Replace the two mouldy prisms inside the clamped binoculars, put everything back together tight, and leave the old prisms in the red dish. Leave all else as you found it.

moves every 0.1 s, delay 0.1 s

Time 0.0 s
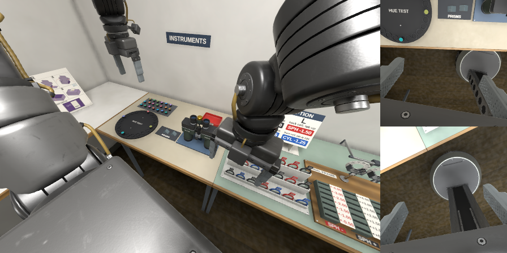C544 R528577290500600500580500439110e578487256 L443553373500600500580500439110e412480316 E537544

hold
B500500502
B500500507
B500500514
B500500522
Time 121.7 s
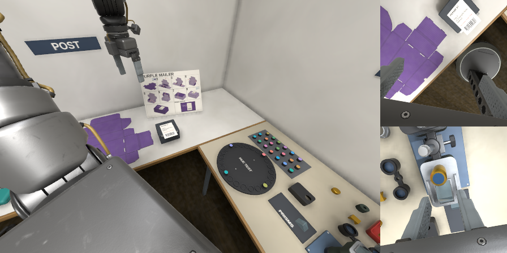C544 R618614251500600500408500460038e644523200 L443553373500600500580500439110e412481317 E537544

R534509521e501505509
R540520526
R542526527
R542529526
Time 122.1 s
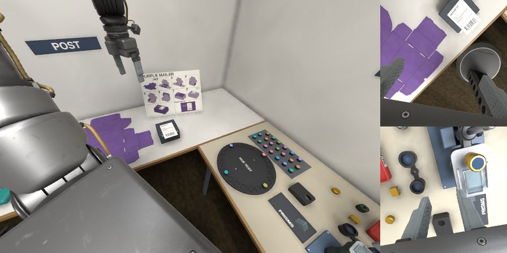C544 R632618260499600500408499460038e645527206 L443553373500600500580500439110e412481317 E537544

R541531524
R539533524
R537534523e501529524
R532533520
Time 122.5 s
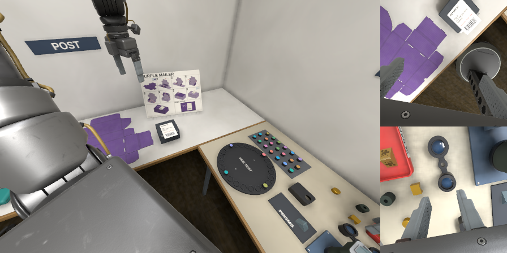C544 R648631270499600500408499460038e645537216 L443553373500600500580500439110e412481317 E537544

R526530516
R517525511
R510518506
R504509502
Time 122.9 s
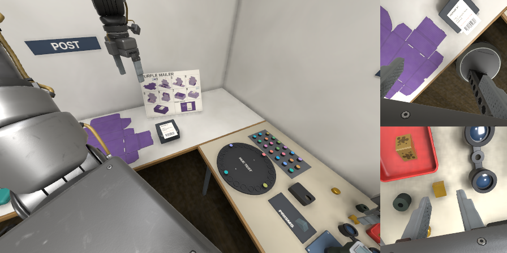C544 R657642275499600500408499460038e644545223 L443553373500600500580500439110e412480316 E537544

R501503501
hold
hold
R500500500
R500504500
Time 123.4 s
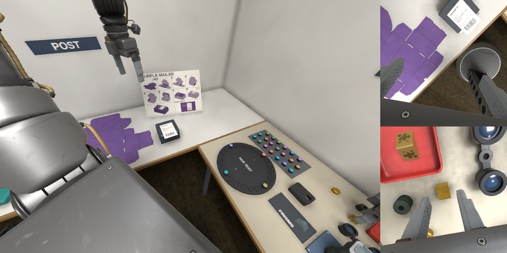C544 R658643276500600500408500460038e645545223 L443553373500600500580500439110e412480317 E537544

R500510499
R500514499
R500513500
R500509500
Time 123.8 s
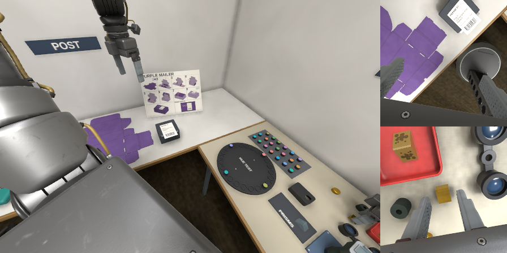C544 R658648276500600500408500460038e645548224 L443553373500600500580500439110e412480317 E537544

R500505500
hold
hold
R500500500500500500462
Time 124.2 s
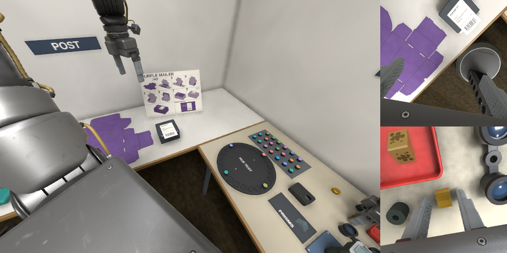C544 R658649276500600500408500460038e645549224 L443553373500600500580500439110e412480317 E537544

hold
hold
hold
hold
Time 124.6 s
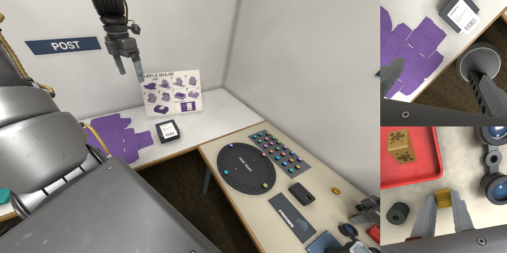C544 R658649276500600500408500460019e644549224 L443553373500600500580500439110e412480317 E537544

hold
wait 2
R498489499
R496478498
R488465493
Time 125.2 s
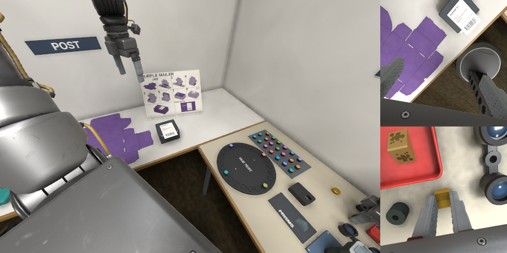C544 R658647276500600500408500460019e645547223 L443553373500600500580500439110e412480316 E537544

R478458486
R469456480
R463459477
R460463475e500475473
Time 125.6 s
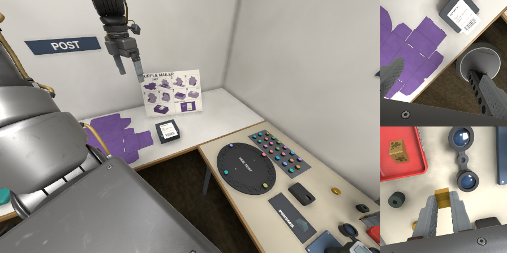C544 R648631270501600500408501460019e646536212 L443553373500600500580500439110e412480317 E537544

R458466474e498475476
R457469473e498480478
R456472473e497482481
R459478474e495479485
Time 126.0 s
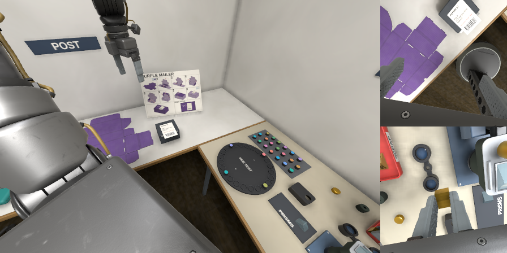C544 R631617259501600501408501460019e645528202 L443553373500600500580500439110e412481316 E537544

R464485477e494479490
R473494483
R482501489
R491503495
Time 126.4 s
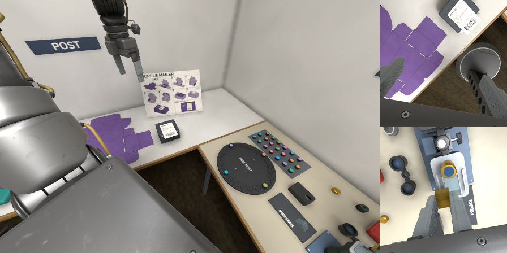C544 R619612251500600500408501460019e644522200 L443553373500600500580500439110e412480317 E537544

hold
hold
hold
R499505500
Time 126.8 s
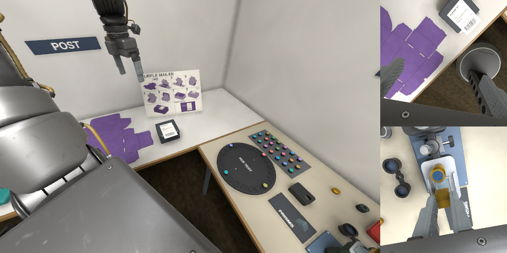C544 R617613250500600500408500460019e644523200 L443553373500600500580500439110e412480317 E537544

R499510500
R500512500
R501509500
hold
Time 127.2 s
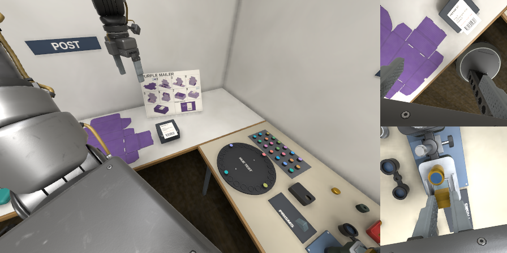C544 R617616250500600500408500460019e645525201 L443553373500600500580500439110e412480316 E537544

R500501500
hold
hold
hold
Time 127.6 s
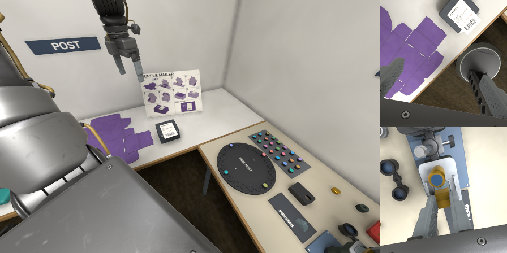C544 R617617250500600500408500460019e645525201 L443553373500600500580500439110e412480317 E537544

hold
R500500500500499500517
hold
hold
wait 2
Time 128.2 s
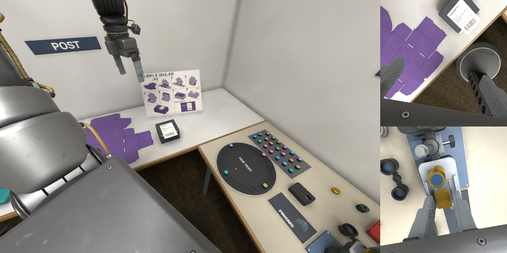C544 R617617251500600500409500459036e645525201 L443553373500600500580500439110e412480317 E537544

hold
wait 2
R500493500
R500486503500500500534
R500489513
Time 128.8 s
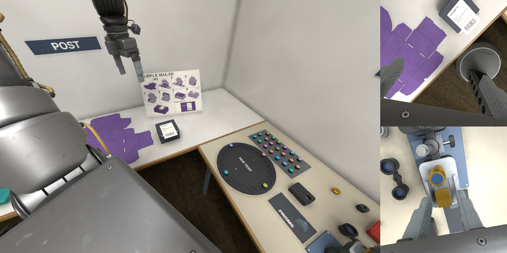C544 R617614251500600500409500459040e644524201 L443553373500600500580500439110e412480317 E537544

R501499525
R502513540e495502539
R503522549
R503529552
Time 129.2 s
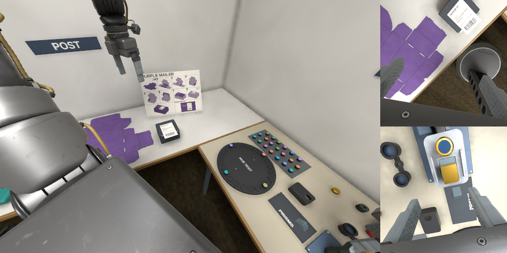C544 R618618265500600500409500459070e642524215 L443553373500600500580500439110e412480317 E537544

R503531551
R503532549501501499500
R503533548
R502530543
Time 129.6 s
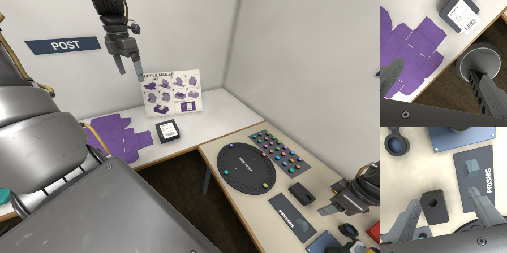C544 R619630285500600500409500460070e638533234 L443553373500600500580500439110e412480317 E537544

R502527538
R502520529
R502514519
R501507509
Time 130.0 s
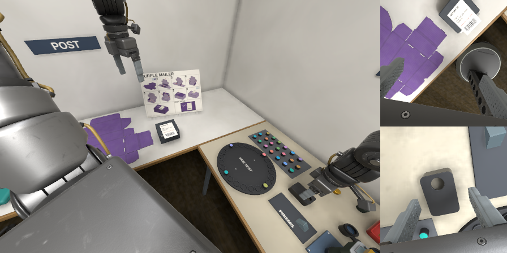C544 R620639297500600499408500460070e633540245 L443553373500600500580500439110e412480316 E537544

R500502503
R500500500
hold
hold
R501507500
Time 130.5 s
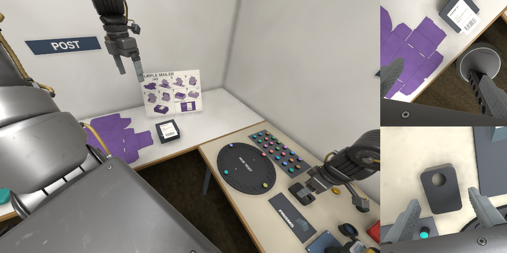C544 R620640298501600500408501460070e633541246 L443553373500600500580500439110e412480316 E537544

R502515500
R501522499
R501523500e499512504
R500519500
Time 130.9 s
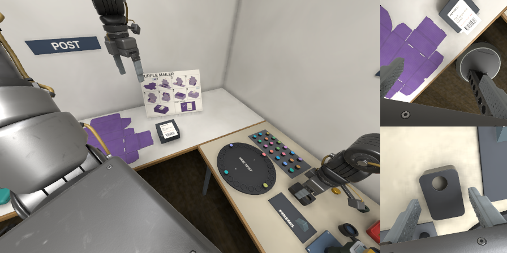C544 R620646298500600500408500460070e633546247 L443553373500600500580500439110e412480316 E537544

R500512500
R499506500
hold
R500501500
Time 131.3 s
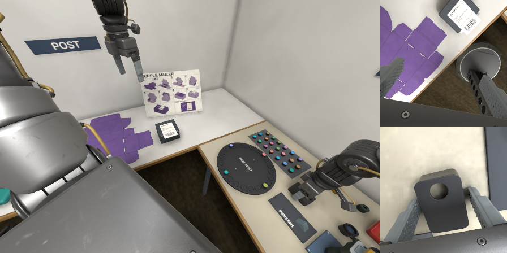C544 R620651298501600500408501460070e632548248 L443553373500600500580500439110e412480316 E537544

R500500500500499501460
R500500500500499501460
R500500499500500500460
R500500499500500500460
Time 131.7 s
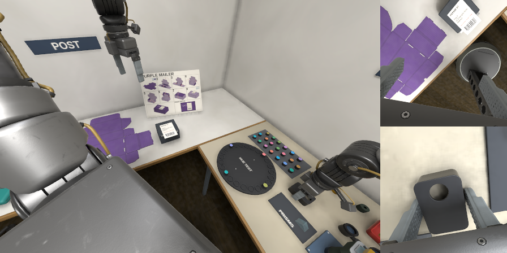C544 R620651298500600500409500459053e632548248 L443553373500600500580500439110e412480316 E537544

R500500500500500500490
R500500500500500500490
R500500500500500500490
hold
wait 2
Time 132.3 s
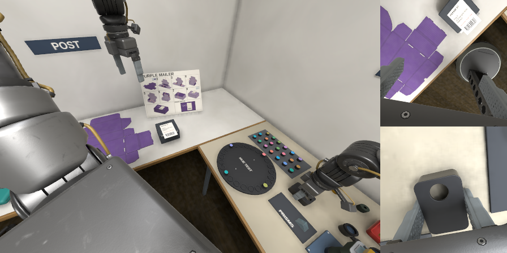C544 R620651298500600500409500459053e632548248 L443553373500600500580500439110e412480316 E537544

hold
R500490500
R500479499
R500464495
R500454488
R500449479
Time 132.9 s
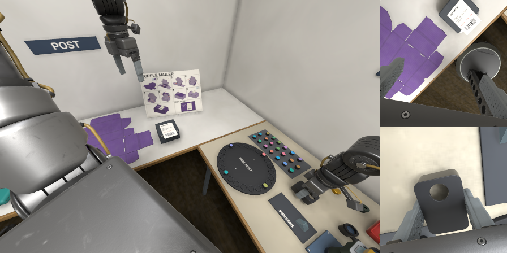C544 R620641297500600500409500459053e634539244 L443553373500600500580500439110e412480316 E537544

R499452471
R498457463
R499463458e510472460
R499469453
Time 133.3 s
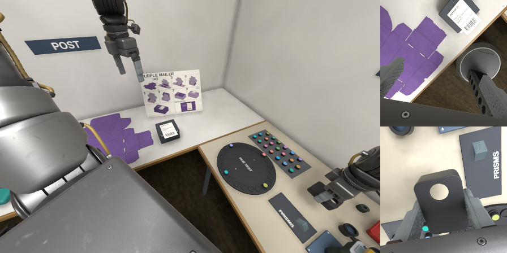C544 R619622285500600501409500459053e638527229 L443553373500600500580500439110e412480316 E537544

R498473449
R498479447
R498483446
R498489451
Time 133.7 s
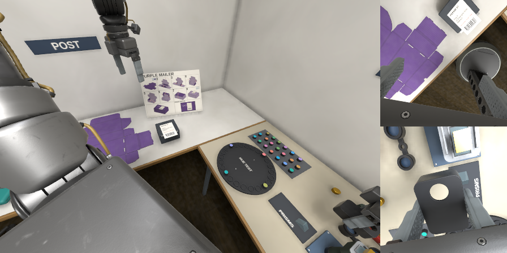C544 R619612265500600501409500459053e642522209 L443553373500600500580500439110e412480317 E537544

R499494458e504497461
R499499469499501500500
R499501479
R499501489
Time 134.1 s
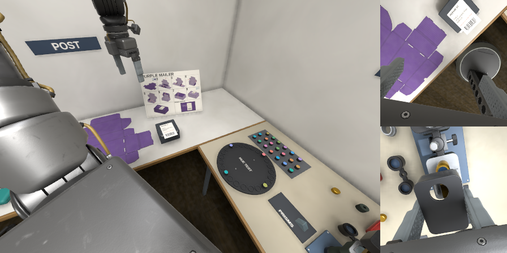C544 R618610249500600501408500460053e644522197 L443553373500600500580500439110e412481317 E537544

hold
hold
hold
R500507500
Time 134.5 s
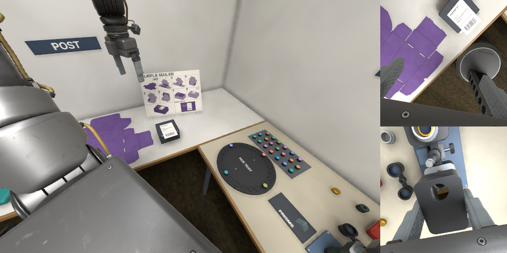C544 R618610247500600500408500460053e644522196 L443553373500600500580500439110e412481317 E537544

R500515501
R500520501
R500520501
R500518500
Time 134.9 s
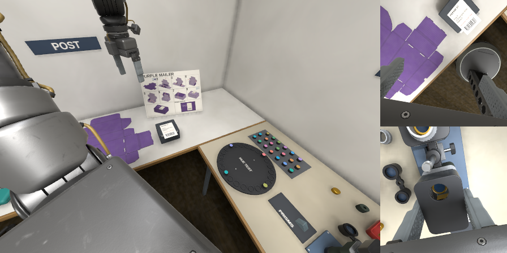C544 R618618248500600500408500460053e645526198 L443553373500600500580500439110e412480316 E537544

R500514499
R500508499
hold
hold
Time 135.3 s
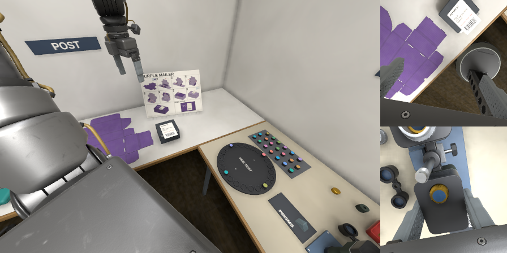C544 R618621248500600500408500460053e646529199 L443553373500600500580500439110e412481317 E537544

hold
R500501500500500500517
hold
hold
hold
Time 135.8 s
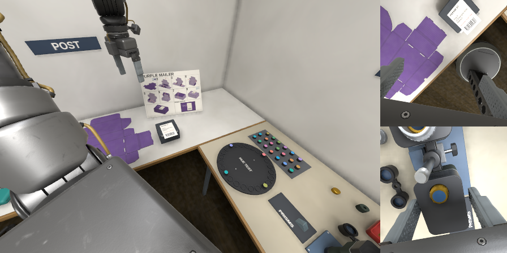C544 R618622248500600500408500460070e646529199 L443553373500600500580500439110e412481317 E537544

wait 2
R500490500
R500479500
R504467498e494479486
R510461496500500500470e493478480
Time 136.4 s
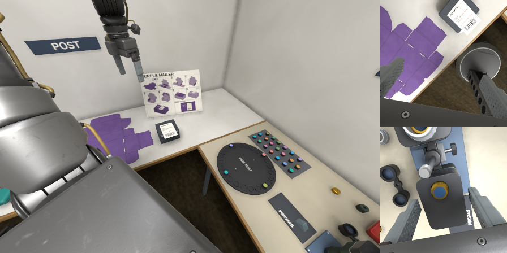C544 R618616248500600500408500460070e645525196 L443553373500600500580500439110e412481316 E537544

R524460491e491477471
R536466486e492483466
R546480481e495495466
R551493480
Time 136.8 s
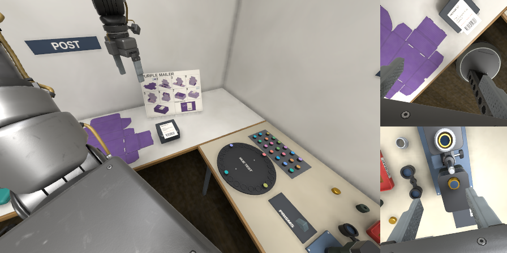C544 R629601243500600500408500460049e642518183 L443553373500600500580500439110e412480316 E537544

R548513481
R544529483
R534543487
R526550490
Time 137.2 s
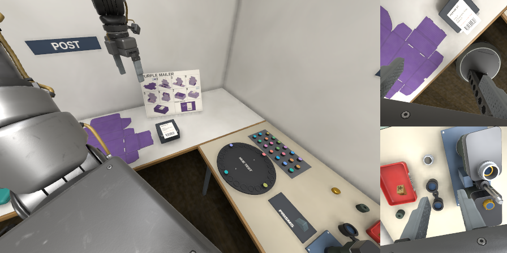C544 R648607236499600500408499460040e644527177 L443553373500600500580500439110e412480317 E537544

R517554493
R511555495
R507551497e507530504
R504544499e506529503
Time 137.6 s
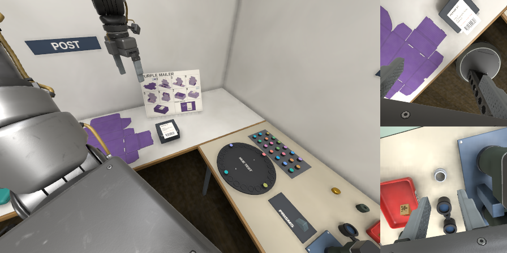C544 R654629233499600500408499460040e647538178 L443553373500600500580500439110e412480317 E537544

R501533500e504523502
R500523500e502515502
R500512500e501509499
hold
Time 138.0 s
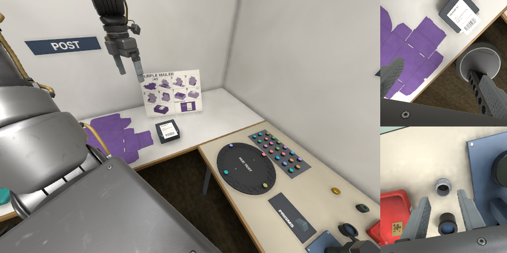C544 R655641233500600500408500460040e648545179 L443553373500600500580500439110e412480316 E537544

hold
hold
R500508500
R500516500
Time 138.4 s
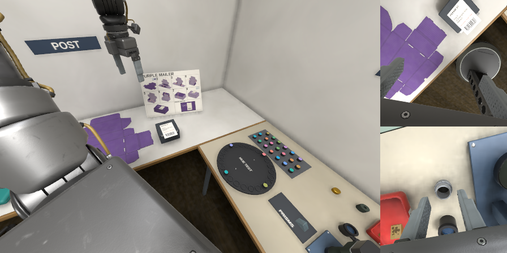C544 R655642233500600500408500460040e648546179 L443553373500600500580500439110e412480316 E537544

R500519499e502513500
R501515500e501514500
R500509499
hold
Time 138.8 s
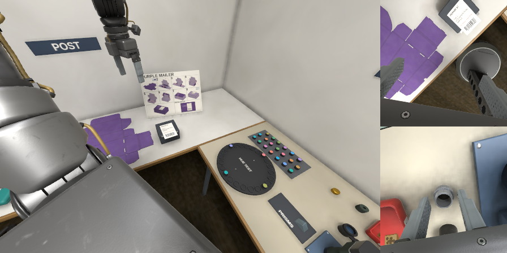C544 R655649233500600500408500460040e648551180 L443553373500600500580500439110e412480317 E537544

hold
hold
R500500500500500500460
hold
hold
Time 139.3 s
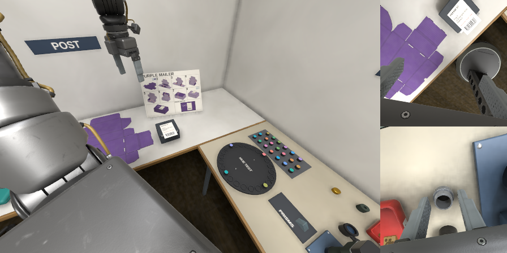C544 R655649233500600500408500460039e649551180 L443553373500600500580500439110e412480316 E537544

hold
hold
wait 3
R500490500500498500500
R499478500500495500500
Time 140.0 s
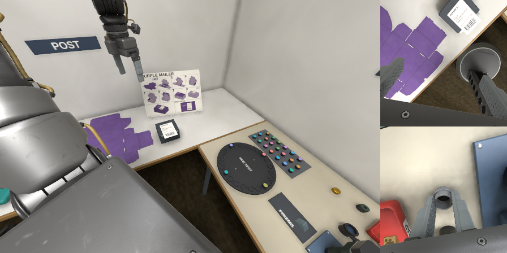C544 R655648233500600500409500460024e648550180 L443553373500600500580500439110e412480316 E537544

R496462501501491500500
R492452502500487500500
R487445504500484500500e496473495
R482445505499482500500e495466501
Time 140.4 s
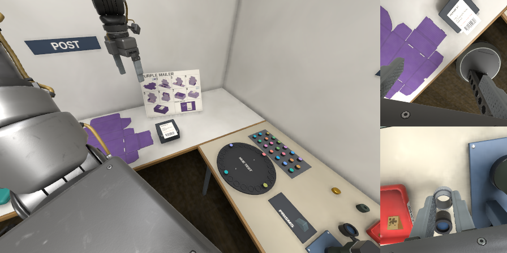C544 R653632234500600501415501447024e647543176 L443553373500600500580500439110e412480317 E537544

R477447506499481500500e494463502
R472450507499481500500e493463504
R467452509500480500500e490459507
R464455509500478501500e489461510
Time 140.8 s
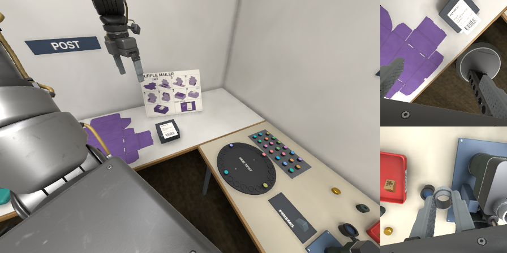C544 R643612236501600501432501427024e644528177 L443553373500600500580500439110e412480316 E537544

R460461510499476501500e488461512
R458470511499474501500e488464516
R461484511499473501500e491473517
R468498509500473501500e495486517
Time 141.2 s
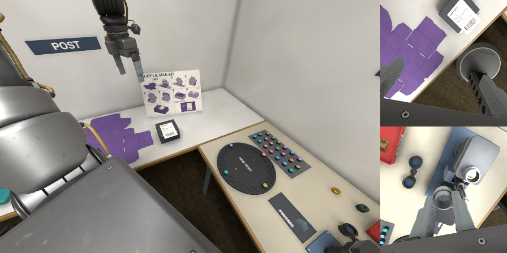C544 R628597240501600500461501408024e640514183 L443553373500600500580500439110e412480317 E537544

R479516505500477501500
R490528502500483501500
R497529501500491500500
R500522500e508516506
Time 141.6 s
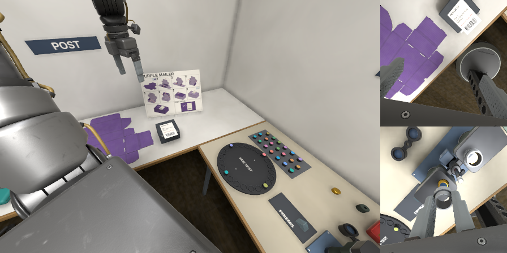C544 R620604242500600500489500401024e641516189 L443553373500600500580500439110e412480317 E537544

R500511500
hold
hold
hold
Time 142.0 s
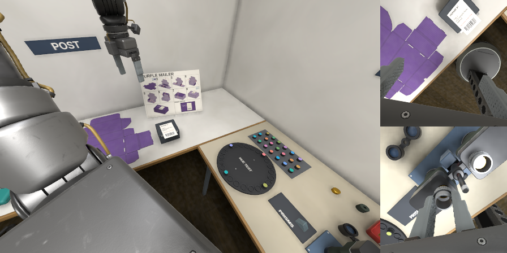C544 R620608242501600500489500401024e643519189 L443553373500600500580500439110e412480317 E537544

R500500500
R500503500
R500508500
R500509500500500501500
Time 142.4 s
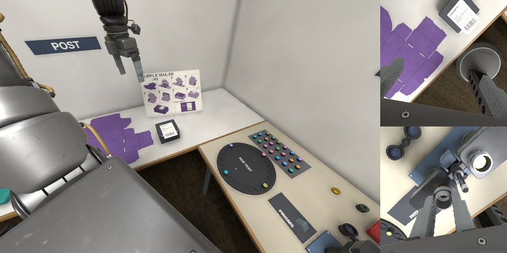C544 R620609242501600500489500401024e643520190 L443553373500600500580500439110e412480317 E537544

R500506500
hold
hold
hold
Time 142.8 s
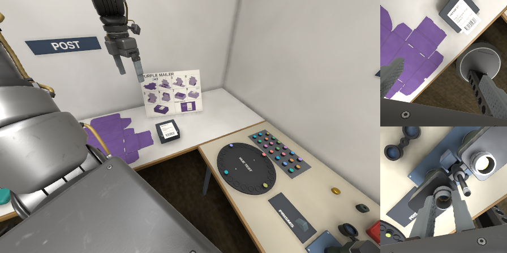C544 R620610242500600500489500401024e643521190 L443553373500600500580500439110e412480317 E537544

E493500
E474500
E445500
E411500
E380500
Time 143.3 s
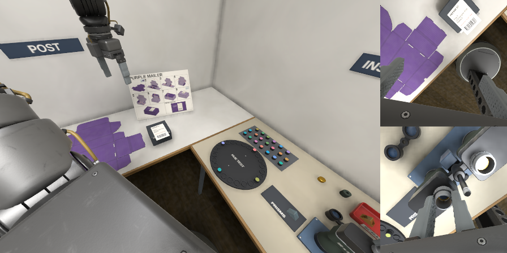C544 R616610263500600500506500400024e648521215 L419553361500600500589500454110e398480300 E527544

E357500
E343501
E341501
E349501
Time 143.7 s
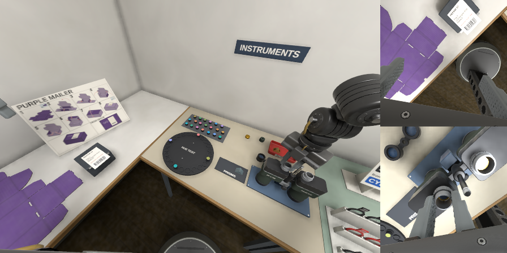C544 R576610324500600500563500422024e629521303 L358553291500600500599500514110e376480229 E492544

E369500
E397500
E432500
hold
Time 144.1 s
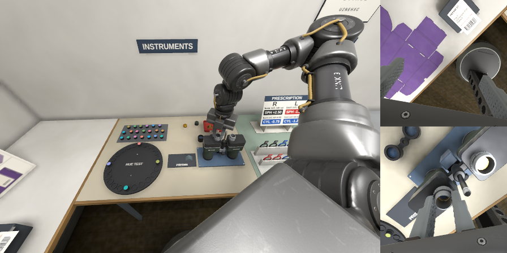C544 R523610348500600500592500460024e580521355 L346553217500600500581500558110e390480171 E464544

hold
hold
hold
hold
hold
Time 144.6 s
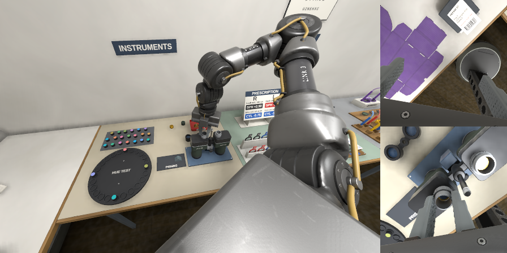C544 R516610349500600500594500466024e573520359 L347553209500600500578500563110e394480165 E461544

R500502500500504500500
R500502500500524500500
R500501500500546500500e500499500
R500501500500560500500
R500501500500563500500
